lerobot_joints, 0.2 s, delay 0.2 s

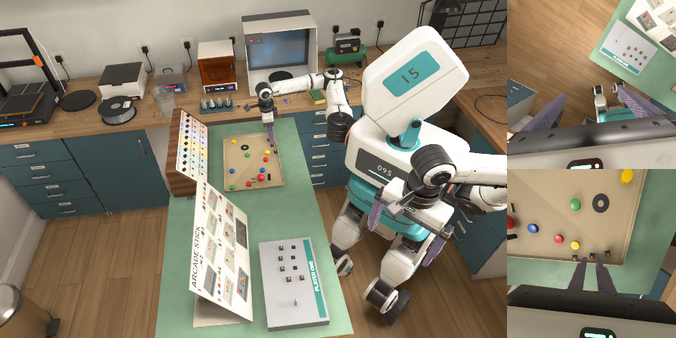R joints 89 142 -89 113 -87 96 14, 49 -593 880, -7 8 -99, -69 -72 -1, 23. L joints 157 23 -128 77 -33 104 -141, 404 176 1224, 0 0 -100, 0 -100 0, 128. Torso joints 306. Base. Camera 924 288 1951, -45 -53 -72, -71 70 -7
{"right_j1.pos": 89.1, "right_j2.pos": 142.3, "right_j3.pos": -88.6, "right_j4.pos": 112.6, "right_j5.pos": -87.2, "right_j6.pos": 96.1, "right_j7.pos": 13.9, "right_grip.pos": 18, "left_j1.pos": 157.0, "left_j2.pos": 23.4, "left_j3.pos": -127.7, "left_j4.pos": 76.7, "left_j5.pos": -33.3, "left_j6.pos": 104.0, "left_j7.pos": -140.6, "left_grip.pos": 100, "t1.pos": 306.2, "forward.pos": 0.0, "left.pos": 0.0, "turn_left.pos": 0.0}

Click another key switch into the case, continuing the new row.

{"right_j1.pos": 89.0, "right_j2.pos": 142.1, "right_j3.pos": -89.4, "right_j4.pos": 112.6, "right_j5.pos": -87.8, "right_j6.pos": 95.4, "right_j7.pos": 14.3, "right_grip.pos": 18, "left_j1.pos": 157.0, "left_j2.pos": 23.4, "left_j3.pos": -127.7, "left_j4.pos": 76.7, "left_j5.pos": -33.3, "left_j6.pos": 104.0, "left_j7.pos": -140.6, "left_grip.pos": 100, "t1.pos": 306.1, "forward.pos": -0.1, "left.pos": 0.0, "turn_left.pos": 0.0}
